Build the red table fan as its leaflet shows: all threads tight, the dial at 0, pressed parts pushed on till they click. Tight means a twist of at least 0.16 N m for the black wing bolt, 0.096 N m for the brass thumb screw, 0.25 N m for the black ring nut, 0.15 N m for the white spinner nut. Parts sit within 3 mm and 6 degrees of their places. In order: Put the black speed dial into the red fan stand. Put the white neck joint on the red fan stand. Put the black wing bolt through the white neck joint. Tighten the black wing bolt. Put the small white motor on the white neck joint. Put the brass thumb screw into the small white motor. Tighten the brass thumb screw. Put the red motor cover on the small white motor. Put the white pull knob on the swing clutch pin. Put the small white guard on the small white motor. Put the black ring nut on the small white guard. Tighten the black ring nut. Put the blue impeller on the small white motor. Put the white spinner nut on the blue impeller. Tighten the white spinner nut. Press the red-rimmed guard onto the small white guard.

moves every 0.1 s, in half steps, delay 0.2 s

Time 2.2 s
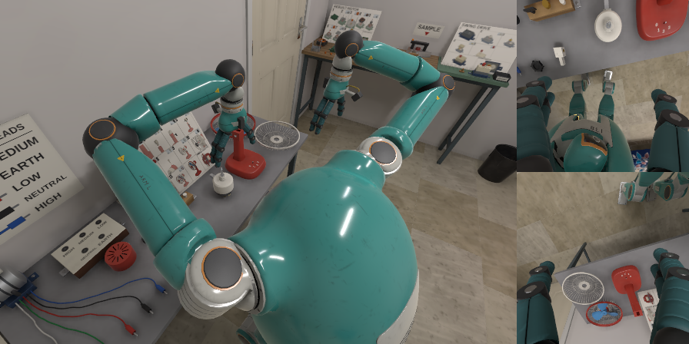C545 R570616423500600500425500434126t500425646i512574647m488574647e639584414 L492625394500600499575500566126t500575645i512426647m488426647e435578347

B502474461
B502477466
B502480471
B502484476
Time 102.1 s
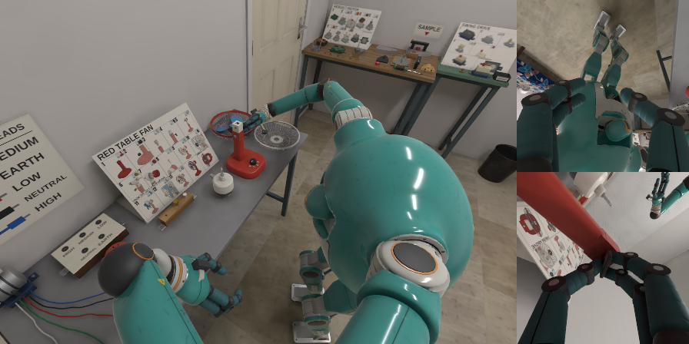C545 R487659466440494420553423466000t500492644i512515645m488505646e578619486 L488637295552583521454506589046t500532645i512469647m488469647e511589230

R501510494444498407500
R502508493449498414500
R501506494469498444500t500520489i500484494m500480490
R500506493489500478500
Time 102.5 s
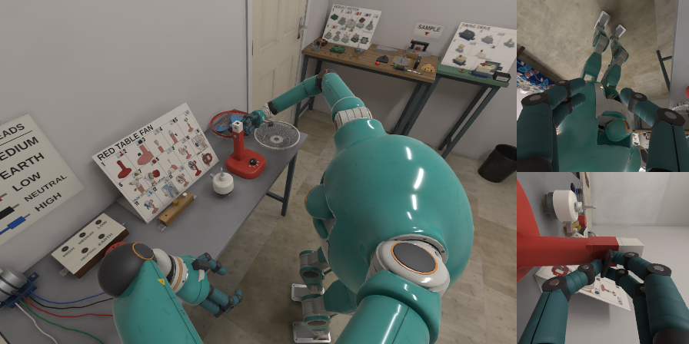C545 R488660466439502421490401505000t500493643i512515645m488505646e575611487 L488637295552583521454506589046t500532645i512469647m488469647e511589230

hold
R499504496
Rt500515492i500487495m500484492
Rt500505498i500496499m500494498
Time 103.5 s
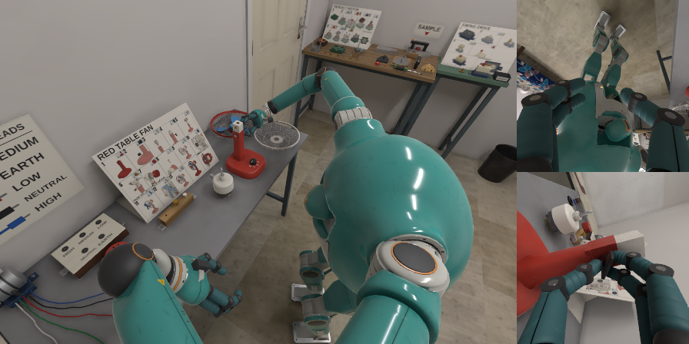C545 R488661465441502419481402511007t500490644i512519645m488510646e574611487 L488637295552583521454506589046t500532645i512469647m488469647e511589230

R502498499496494501500t500484501i500523501m500520500
R502500499497494502500t500488501i500512500m500509500
R500500500503494508500t500491501i500499500
R500498500523496538500t500493501i500491500m500499500
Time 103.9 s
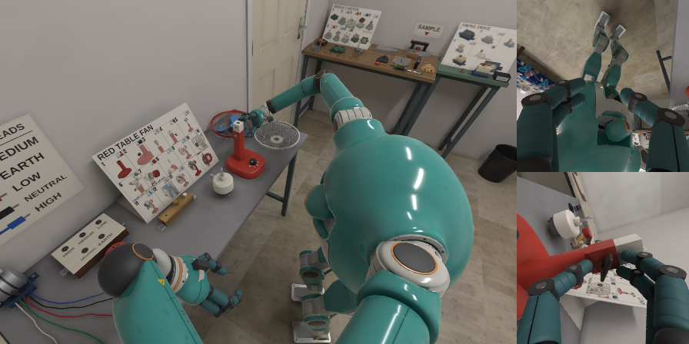C545 R489661465445500416481403512044t500473645i512538646m488530646e573615487 L488637295552583521454506589046t500532645i512469647m488469647e511589230

R498498501543500572500i500490500
R498500501551500586500
R497500500552500588500i500497500e504516499
R497500500552502588500
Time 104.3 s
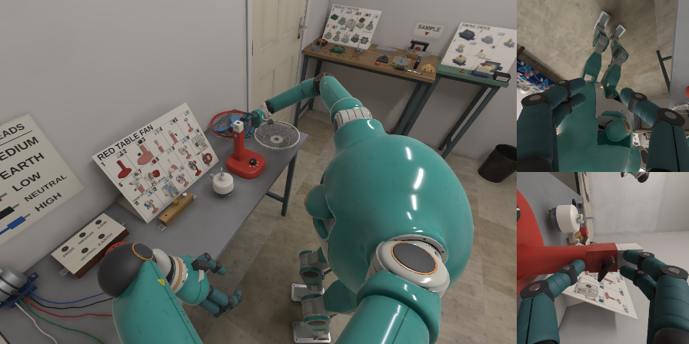C545 R489660465447500415517402490047t500466645i512532646m488530646e575618486 L488637295552583521454506589046t500532645i512469647m488469647e511589230

R498498501554502587500t500502500
R501500502554502587500t500503500
R498498501552500588500t500503500
R498498501552500588500
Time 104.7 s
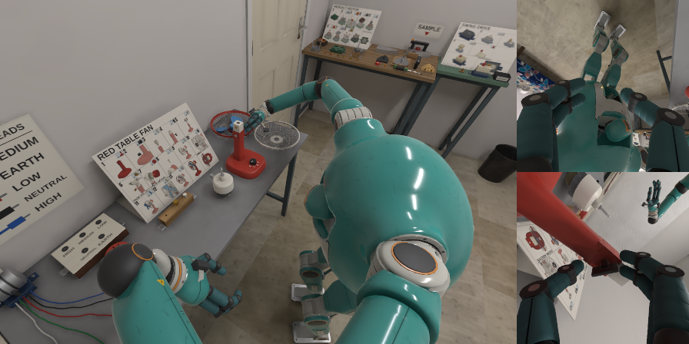C545 R489660466447500415571444456046t500467646i512530646m488530646e577622486 L488637295552583521454506589046t500532645i512469647m488469647e511589230

R500498500554502587500
R502498499553502585500
R502498499553500585500t500505500i500496500m500497500
R501498502552500588500i500495500m500496500
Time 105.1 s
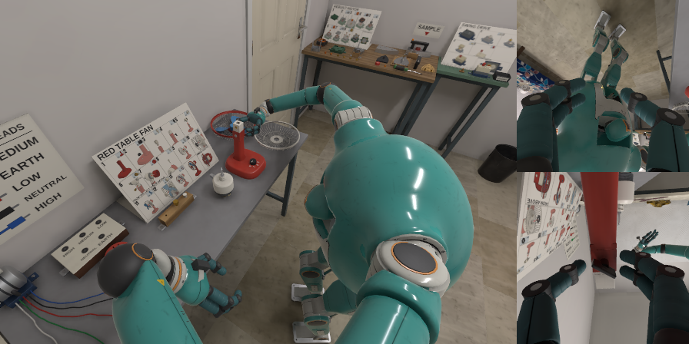C545 R488660466447500415583519448044t500469646i512530646m488530646e580628485 L488637295552583521454506589046t500532645i512469647m488469647e511589230

R501498502548500582500t500505500m500496500
R500500500530502550500t500505500i500495500m500496500
Rt500505500i500495500m500496500
Rt500505500m500496500
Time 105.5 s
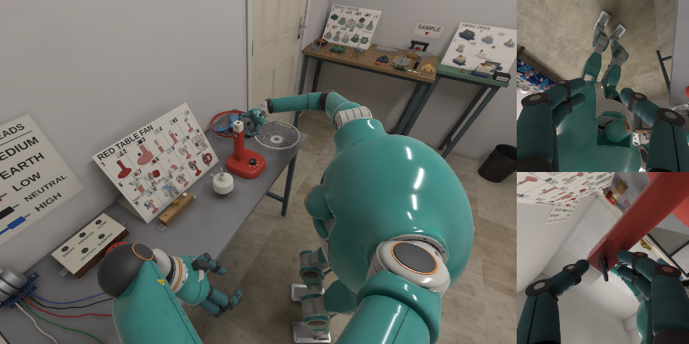C545 R489659466447499415550580468034t500475646i512525646m488526646e583635483 L488637295552583521454506589046t500532645i512469647m488469647e511589230

Rt500505500i500496500m500496500
Rt500505500i500496500m500496500
Rt500505500i500496500m500496500
Rt500505500i500496500m500496500
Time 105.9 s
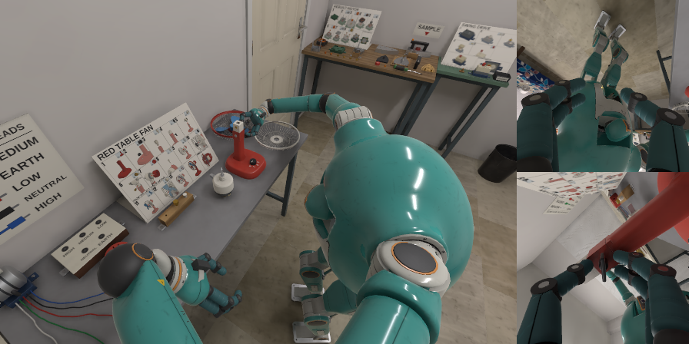C545 R489659466447499415550580468024t500480646i512520646m488522646e583636483 L488637295552583521454506589046t500532645i512469647m488469647e511589230

R500500500500500497500t500505500i500496500m500496500
Rt500505500i500496500m500496500
Rt500505500i500496500m500496500
Rt500500499i500495500m500496500
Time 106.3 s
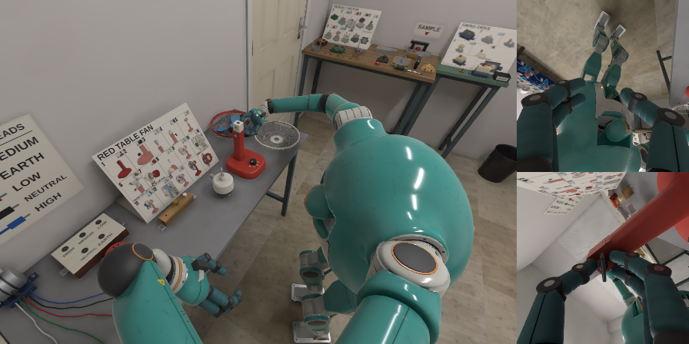C545 R489659466447500415551580468013t500486646i512516646m488517646e583635483 L488637295552583521454506589046t500532645i512469647m488469647e511589230

Rt500500499i500495500m500496500
Ri500495500m500496500
R500500500494500492500i500495500m500496500
R500500500473500460500i500499500m500496500
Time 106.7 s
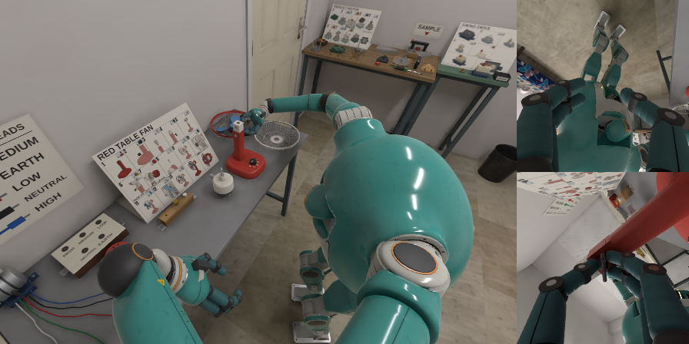C545 R489659466447500415551580468008t500486645i512510647m488512646e583635483 L488637295552583521454506589046t500532645i512469647m488469647e511589230

R497500500454498427500i500501500m500499500
R497502500446498410500t500510496i500494497m500493497e481458511
R498502501443500405500t500519491i500486493m500485493
R500502500441500402500t500525486i500480490m500479490
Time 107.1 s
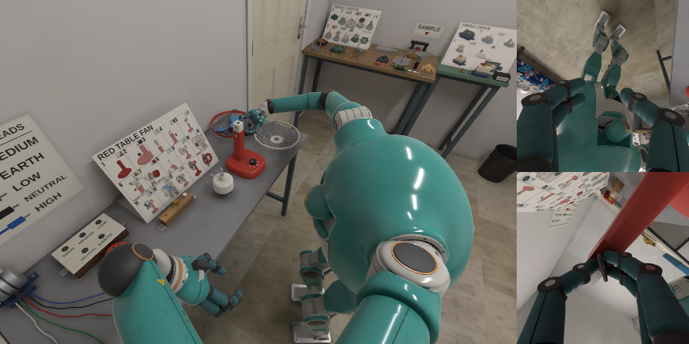C545 R489660466447499415579536451006t500487645i512509646m488512647e581629485 L488637295552583521454506589046t500532645i512469647m488469647e511589230

R500504500441498402500t500523487
R500504500442498404500
R500504500442498404500m500480490
R502504499441498402500
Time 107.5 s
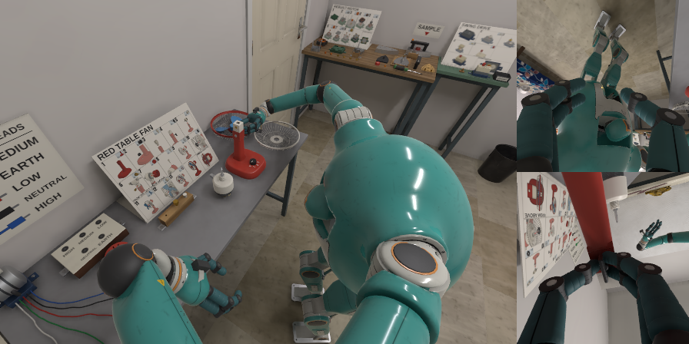C545 R488660465447499415579462451003t500489644i512507646m488511646e577622486 L488637295552583521454506589046t500532645i512469647m488469647e511589230

R502504499442498401500
R502504499443498403500
R502504499442500404500
R502504499441500402500
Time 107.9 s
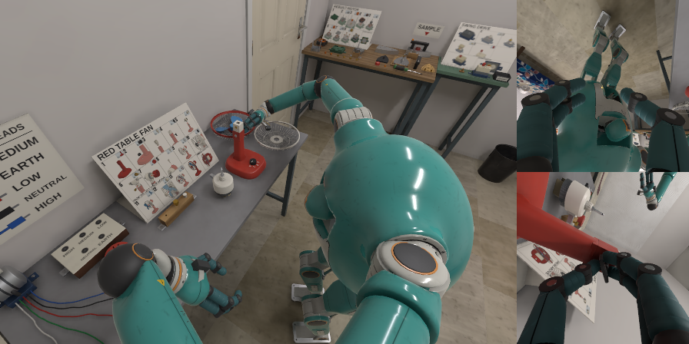C545 R489660465447499415519402489003t500489644i512507646m488511646e574617486 L488637295552583521454506589046t500532645i512469647m488469647e511589230

R504504499441498402500
R503504498441498402500
R503504498441498402500
R504502499442498404500
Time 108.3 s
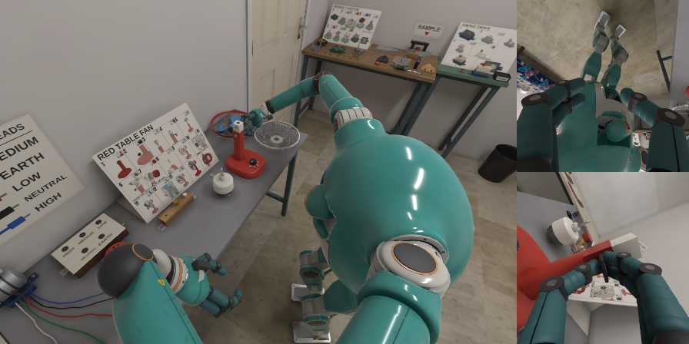C545 R489660465447499415457414528003t500489644i512507646m488511646e572614486 L488637295552583521454506589046t500532645i512469647m488469647e511589230

R503502498442498404500
R503502498441496402500
R502502499445496409500
R503502498466498443500
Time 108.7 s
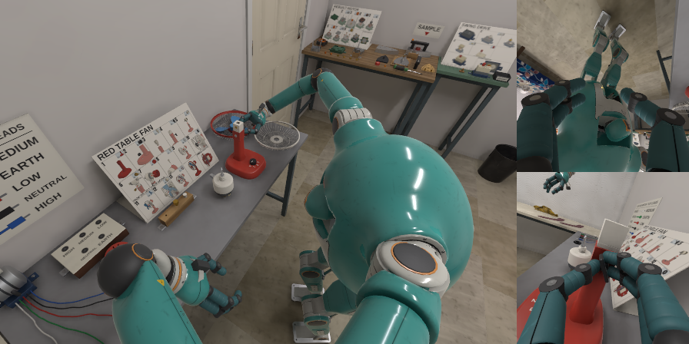C545 R489659465446499416417483553003t500489644i512507646m488511646e570611486 L488637295552583521454506589046t500532645i512469647m488469647e511589230

hold
hold
hold
R504504499500498500500t500511495i500490496m500489495
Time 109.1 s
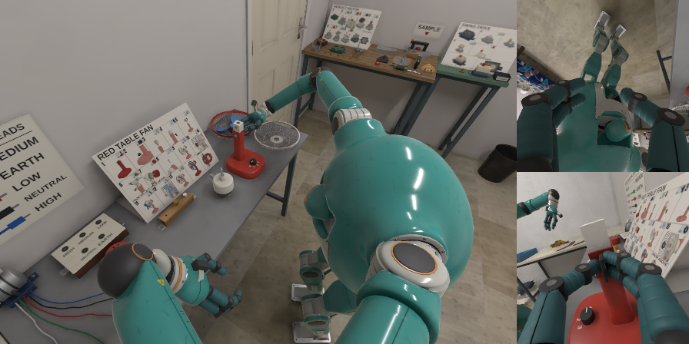C545 R489659465447499415418523552003t500489644i512507646m488511646e569610486 L488637295552583521454506589046t500532645i512469647m488469647e511589230

Rt500499500i500499500m500499500
Rt500498500i500501500m500501500
R503504498500500500500t500498500i500503500m500502500
Rt500497499i500503499m500503499
Rt500492500i500511499m500508499
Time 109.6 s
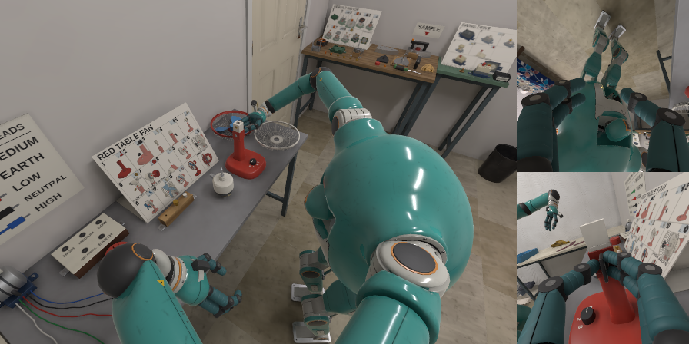C545 R489659465447499415418524552007t500487645i512509647m488513647e569610486 L488637295552583521454506589046t500532645i512469647m488469647e511589230

R502500499500498500500t500483501i500522500m500518500
R500500500t500486501i500524499m500515500
R500500500499500498500i500513501m500509501
R500500500504500505500i500503500m500502500
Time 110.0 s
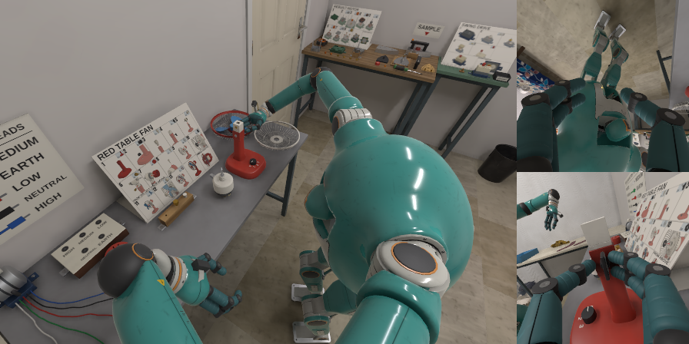C545 R489660465447500415417524551037t500473645i512527646m488527646e569611486 L488637295552583521454506589046t500532645i512469647m488469647e511589230

R500500500525500541500i500498501
R499502498548502579500t500499500
R500502500556502593500i500498500
R498502501557500595500i500499500
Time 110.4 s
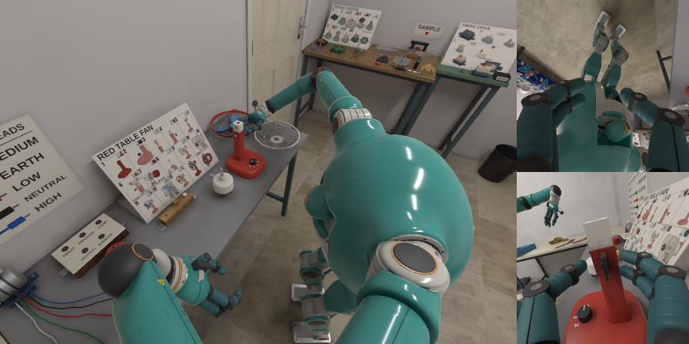C545 R489660465447500415415499553043t500470645i512531646m488530646e570611486 L488637295552583521454506589046t500532645i512469647m488469647e511589230

R498502501557500595500
R498502501556502593500
R498500501556502593500e507508500
R500500500559500593500
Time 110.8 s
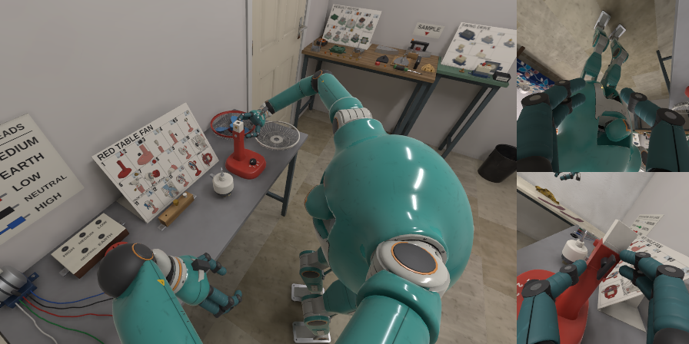C545 R489660465447499415444425536043t500469645i512530646m488529646e572615486 L488637295552583521454506589046t500532645i512469647m488469647e511589230

R499500498559500593500
R497500500557502595500
R496498501557502595500
R497500500557500595500t500500501
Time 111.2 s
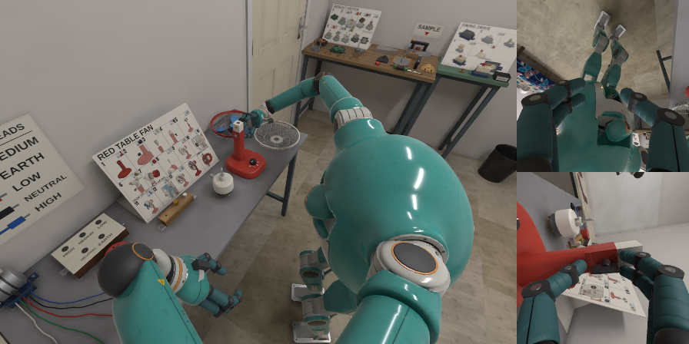C545 R489660465447500415518402489043t500470645i512530646m488529646e574617486 L488637295552583521454506589046t500532645i512469647m488469647e511589230

R498500501556500593500
R498498501556502593500e512520499
R500498500557502595500
R500498500557500595500
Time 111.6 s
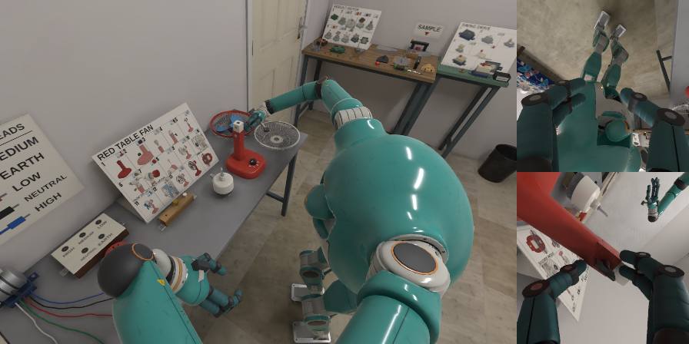C545 R488660466447499415569442457043t500469646i512530646m488529646e577622486 L488637295552583521454506589046t500532645i512469647m488469647e511589230

R500498500557500595500
R500498500556502593500
R500498500556502593500
R503498500557502595500e514530492
